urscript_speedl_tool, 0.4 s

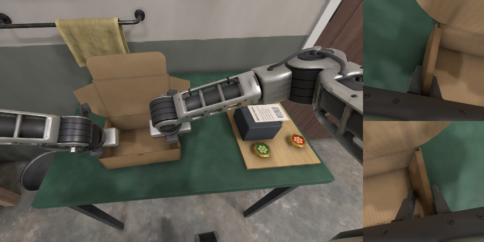R -26 452 325, 5 92 39, 99 -10 11, 34. L -242 468 297, -7 90 43, 99 0 15, 9. Base. Head -8 50. Camera 487, 0 76 65, 100 0 0

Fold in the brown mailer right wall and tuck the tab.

speedl(in_tool([0.006, 0.025, 0.002, 0.04, 0.14, 0.02]), a=5) # right
rq_move(233) # right
speedl(in_tool([0.000, 0.000, 0.000, 0.00, 0.00, 0.00]), a=5) # left
rq_move(241) # left
set_base([0.000, 0.000, 0.000])
set_head([0.00, 0.00])
